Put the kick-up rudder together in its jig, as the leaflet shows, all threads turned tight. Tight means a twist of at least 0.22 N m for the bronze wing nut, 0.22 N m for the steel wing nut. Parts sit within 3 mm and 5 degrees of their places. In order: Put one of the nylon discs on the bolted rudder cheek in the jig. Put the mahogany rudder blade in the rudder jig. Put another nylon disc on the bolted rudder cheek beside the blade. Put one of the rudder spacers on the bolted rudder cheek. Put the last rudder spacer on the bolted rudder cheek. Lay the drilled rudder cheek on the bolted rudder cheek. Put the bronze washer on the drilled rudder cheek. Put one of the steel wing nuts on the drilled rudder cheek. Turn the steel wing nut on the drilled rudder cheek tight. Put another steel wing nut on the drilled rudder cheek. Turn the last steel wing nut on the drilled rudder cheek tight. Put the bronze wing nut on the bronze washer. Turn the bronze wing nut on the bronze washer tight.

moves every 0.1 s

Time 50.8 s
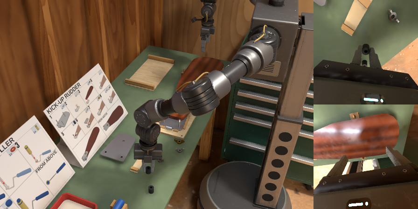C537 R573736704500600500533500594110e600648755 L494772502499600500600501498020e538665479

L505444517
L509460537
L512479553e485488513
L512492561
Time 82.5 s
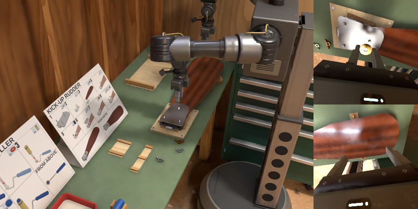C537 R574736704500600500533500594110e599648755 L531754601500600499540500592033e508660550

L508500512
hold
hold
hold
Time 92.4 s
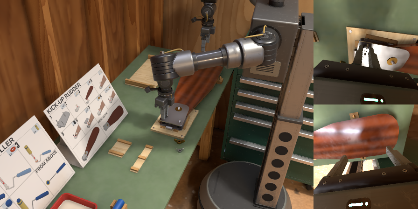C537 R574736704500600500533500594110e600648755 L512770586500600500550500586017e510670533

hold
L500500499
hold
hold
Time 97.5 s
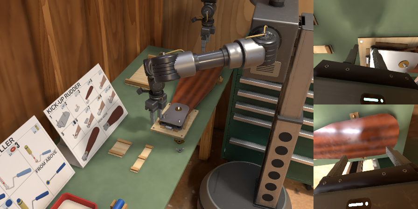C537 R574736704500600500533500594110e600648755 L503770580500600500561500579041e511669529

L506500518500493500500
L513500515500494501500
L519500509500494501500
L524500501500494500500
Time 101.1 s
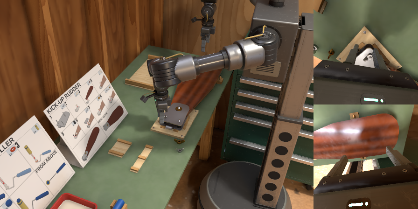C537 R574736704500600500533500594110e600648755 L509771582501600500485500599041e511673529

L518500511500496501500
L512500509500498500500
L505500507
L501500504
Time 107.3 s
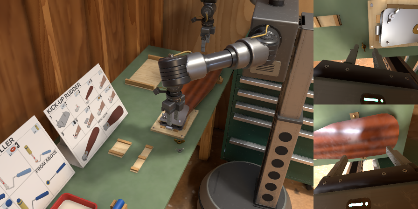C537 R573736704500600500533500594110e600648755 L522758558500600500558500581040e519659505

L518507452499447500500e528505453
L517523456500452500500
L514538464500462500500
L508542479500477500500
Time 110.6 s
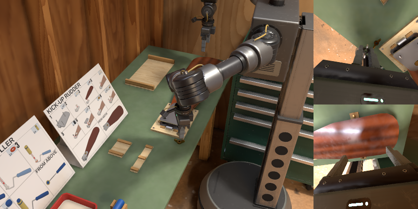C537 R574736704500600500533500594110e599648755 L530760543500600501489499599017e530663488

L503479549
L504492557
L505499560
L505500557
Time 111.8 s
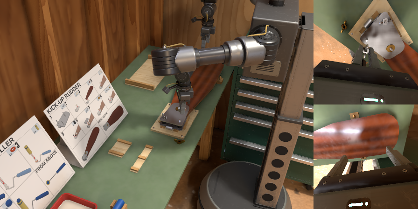C537 R574736704500600500533500594110e600648755 L533757578500600500489500599017e511661528

L494529500
L494532499
L497523499
L500512499
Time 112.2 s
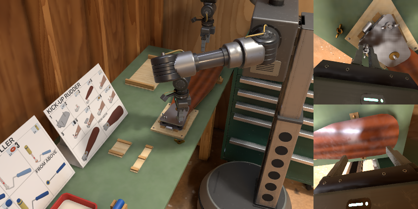C537 R573736704500600500533500594110e600648755 L531768577500600500489500599017e511668528

hold
hold
hold
hold
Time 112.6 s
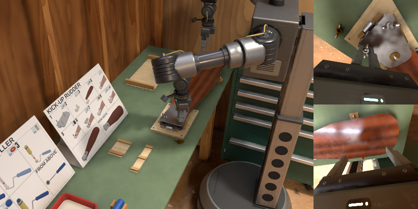C537 R574736704500600500533500594110e600648755 L531768577500600500489500599017e511669528

L499501500
L500503500
L500504500
L500505500
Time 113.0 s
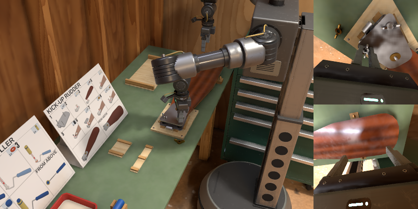C537 R574736704500600500533500594110e600648755 L531769578500600500489500599017e511670528

L500498500
hold
hold
hold
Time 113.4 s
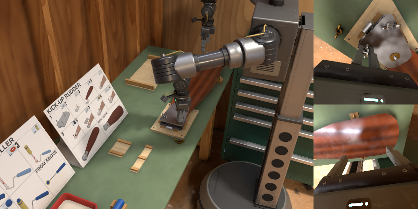C537 R574736704500600500533500594110e600648755 L531769578500600500489500599017e511670528

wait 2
L500501500
L500502499
hold
L499501499
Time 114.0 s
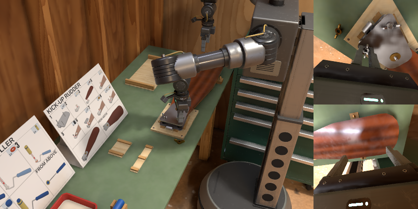C537 R574736704500600500533500594110e600648755 L531769578500600500489500599017e511670528

hold
hold
L499500499
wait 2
L499501499
L499503499
L499505499
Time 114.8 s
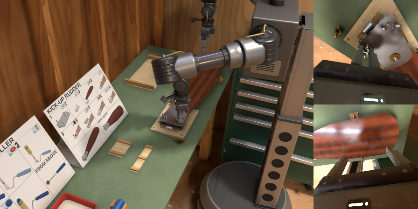C537 R574736704500600500533500594110e600648755 L531770578500600500489500599017e511670528

L499505499
L499504499
hold
L500500499
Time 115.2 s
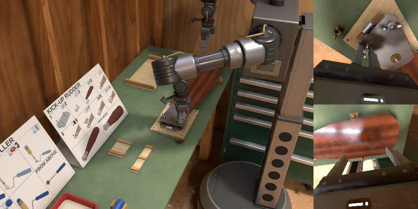C537 R574736704500600500533500594110e600648755 L531771578500600500489500599017e511671528

hold
hold
hold
hold
hold
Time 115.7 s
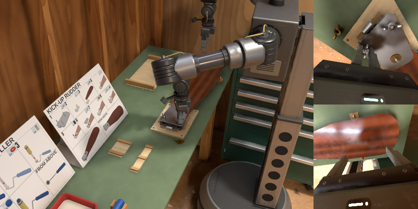C537 R574736704500600500533500594110e600648755 L531771578500600500489500599017e511671528

L499500498500513500500
L499501498500526500500
L499501498500533500500
L499501499500534501500
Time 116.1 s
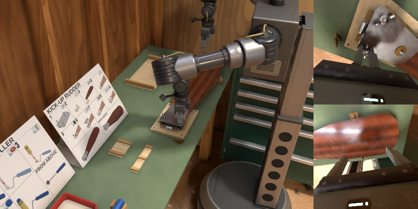C537 R574736704500600500533500594110e600648755 L531771578501600500521500598017e511671528

L499501499500535501500
L499501499500533500500e499496503
L499501499500521500500
L499501499500509500500
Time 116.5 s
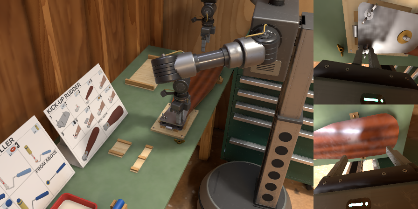C537 R574736704500600500533500594110e599648755 L531771578500600500555500584017e511670529

hold
hold
L500500500
hold
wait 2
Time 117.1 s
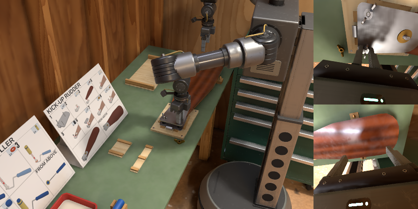C537 R574736704500600500533500594110e599648755 L531771578500600500555500583017e511670529

L500500500500500500525
hold
hold
hold
hold
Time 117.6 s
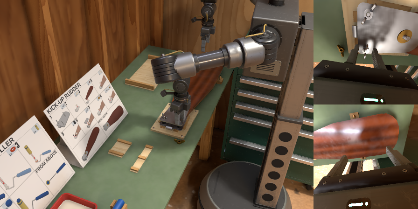C537 R574736704500600500533500594110e599648755 L531771578500600500555500583042e511670529

hold
L500500499
L504499492500498500500
L510498482500496501500
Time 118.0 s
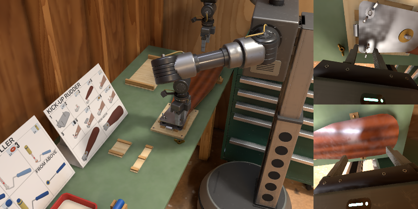C537 R574736704500600500533500594110e599648755 L532771576500600500554500584042e511670528

L509498477499494501500
L504499477500493500500
L495500481500494500500
L490501484500494500500
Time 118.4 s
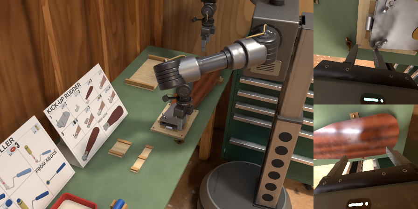C537 R574736704500600500533500594110e600648755 L532770568500600500547500588042e514670519

L484501491499494500500
L479500498500493500500
L477500506500493500500
L478500511500494500500
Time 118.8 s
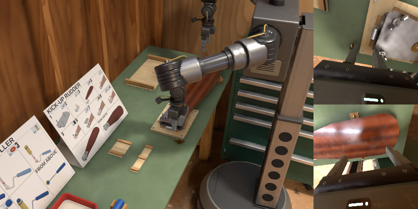C537 R574736704500600500533500594110e599648755 L525770567500600500538500592042e514669516

L485500516500494500500
L494500519500494500500
L504500519500493500500e494501521
L510500517500493501500e495502521
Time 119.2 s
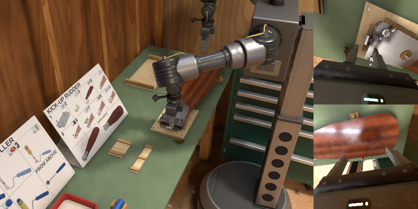C537 R574736704500600500533500594110e599648755 L523771574500600500530500595041e512669523

L517500512500493501500e496502515
L523500505500494500500
L527500498500494500500
L528500492500494500500
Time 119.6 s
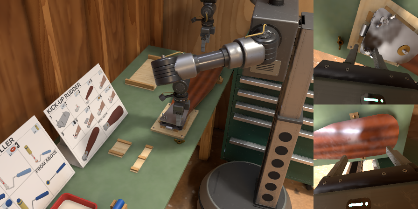C537 R573736704500600500533500594110e599648755 L531771576499600500522501598042e511670527

L522500486500494500500
L513500482500494499500
L503501480500494499500
L497501480500494500500
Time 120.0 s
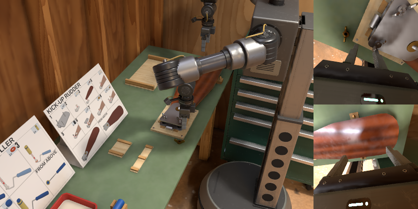C537 R574736704500600500533500594110e600648755 L536771570500600500514500599042e513672522

L488501484500494500500
L481500490500494500500
L476500498500493500500
L476500503500493500500
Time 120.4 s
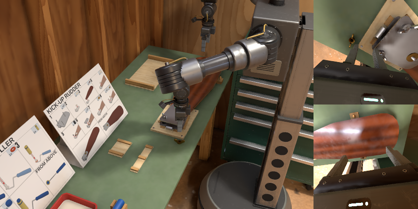C537 R574736704500600500533500594110e599648755 L528771566500600500505500600042e515671515

L480500510500493500500
L488500515500494500500
L497500519500494500500e493500522
L504500520500494501500e493501523
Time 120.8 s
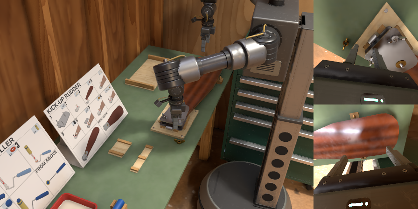C537 R574736704500600500533500594110e599648755 L525771571501600500496500600041e513670520

L512500517500493501500e494501521
L520500513500493500500e496504517
L525500507500494500500
L528500502500494500500
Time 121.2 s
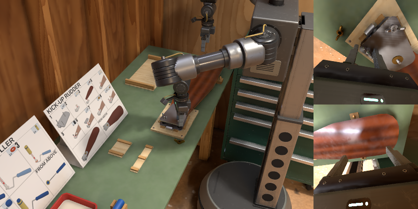C537 R573736704500600500533500594110e599648755 L532771576499600500487500599041e512671527

L525500494500494499500
L519500487500494499500
L509500482500494500500
L503501480500494500500
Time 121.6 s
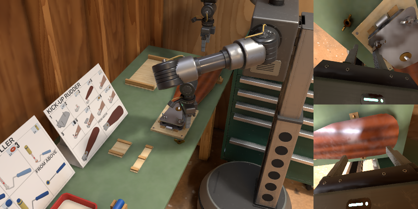C537 R574736704500600500533500594110e600648755 L538771571500600500478500598042e512673525

L494501481500494500500
L486500484500494500500
L479500490500493500500
L476500495500493500500
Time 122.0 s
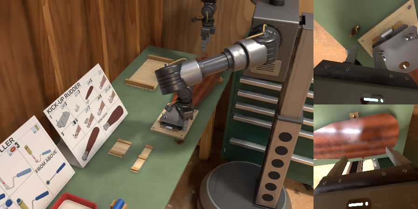C537 R574736704500600500533500594110e600648755 L533771566500600500470500595042e515672516

L478500502500493500500
L483500510500494500500
L490500517500494500500
L496500520500494500500
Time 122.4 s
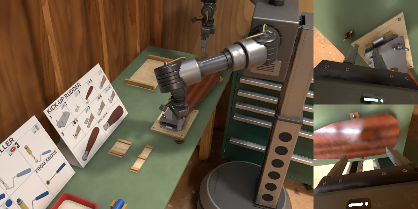C537 R574736704500600500533500594110e599648755 L527771569500600500463500593041e514672518

L506500520500494500500
L515500519500494500500e493501524
L523500515500493500500e495504524
L525500511500493500500
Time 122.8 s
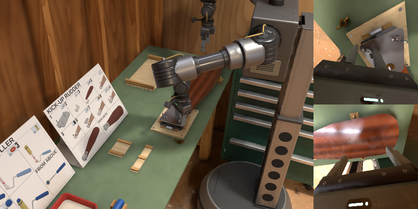C537 R573736704500600500533500594110e599648755 L532771576500600500453500588042e512672527

L525500503500494500500
L521500494500495500500
L516500486500494499500
L510501482500494499500
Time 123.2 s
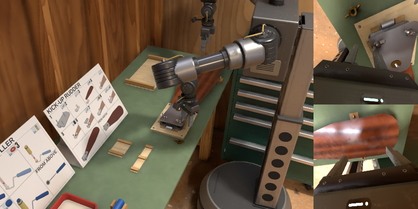C537 R573736704500600500533500594110e600648755 L540771574500600500446500584042e512675528

L501501480500494500500
L492501480500494500500
L484500483500493500500
L479500486500493500500
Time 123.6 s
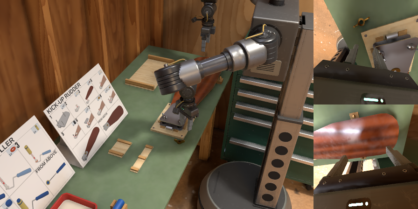C537 R574736704500600500533500594110e600648755 L536772567500600500439500579042e514674519

L478500495500493500500
L481500504500494500500
L486500513500494500500
L490500518500494500500
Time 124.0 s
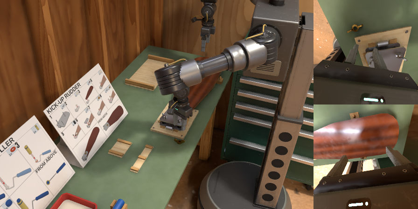C537 R574736704500600500533500594110e599648755 L530772569501600500433501574041e515673517

L499500521500493500500e492498523
L508500521500493501500e492500526
L508500517e495503522
L502500512
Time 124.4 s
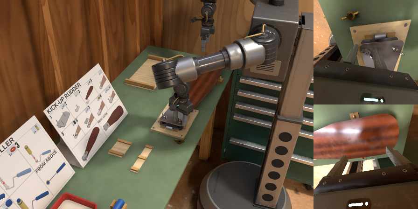C537 R573736704500600500533500594110e599648755 L531772576500600500427500569041e512673526

hold
L499500501
hold
hold
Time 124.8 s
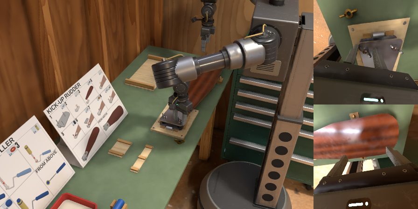C537 R574736704500600500533500594110e599648755 L530772577500600500427500569042e512674527

hold
L500499500500500500460
L500500500500500500460
L500500500500500500460
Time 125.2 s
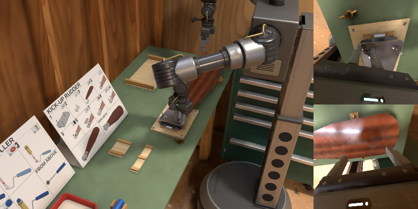C537 R574736704500600500533500594110e599648755 L530772577500600500427500569020e512674527

hold
hold
hold
L501500500500507500500
L501500500500525500500
